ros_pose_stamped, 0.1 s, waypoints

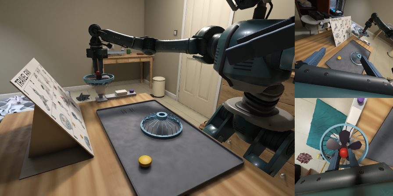R 572 -463 171, 0 0 -100, -66 75 0, 26. L 412 286 348, 51 -74 -44, -79 -60 9, 110. Base. Camera 632 473 362, -33 -87 -36, -94 35 2
right_pose: {position: {x: 0.5723, y: -0.4631, z: 0.1715}, orientation: {x: -0.353, y: 0.936, z: 0.000, w: 0.000}}
right_gripper: {position: 0.0256}
left_pose: {position: {x: 0.4120, y: 0.2855, z: 0.3478}, orientation: {x: 0.769, y: -0.356, z: 0.457, w: 0.269}}
left_gripper: {position: 0.1100}
base: {forward: 0.0000, left: 0.0000, turn_left: 0.000}

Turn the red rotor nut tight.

right_pose: {position: {x: 0.5726, y: -0.4633, z: 0.1715}, orientation: {x: -0.113, y: 0.994, z: 0.000, w: -0.001}}
right_gripper: {position: 0.0218}
left_pose: {position: {x: 0.4120, y: 0.2854, z: 0.3478}, orientation: {x: 0.770, y: -0.354, z: 0.455, w: 0.272}}
base: {forward: 0.0004, left: 0.0000, turn_left: 0.000}
